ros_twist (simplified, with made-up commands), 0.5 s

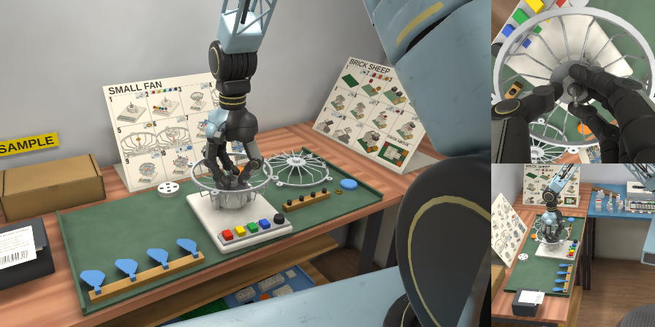R 723 2 113, 1 0 -100, 62 78 1, 34, tips 0 -26 176, 30 3 176, 0 31 178, -30 3 175. Camera -49 235 566, 84 -29 -46, -32 -95 1

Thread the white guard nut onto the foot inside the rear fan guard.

twist: {linear: {x: -0.001, y: 0.007, z: 0.000}, angular: {x: 0.02, y: 0.01, z: -1.93}}
gripper: {position: 0.019}
thumb: {thumb_x: 0.000, thumb_y: 0.000, thumb_z: 0.000}
index: {index_x: 0.000, index_y: 0.000, index_z: 0.000}
middle: {middle_x: 0.000, middle_y: 0.000, middle_z: 0.000}
ring: {ring_x: 0.000, ring_y: 0.000, ring_z: 0.000}
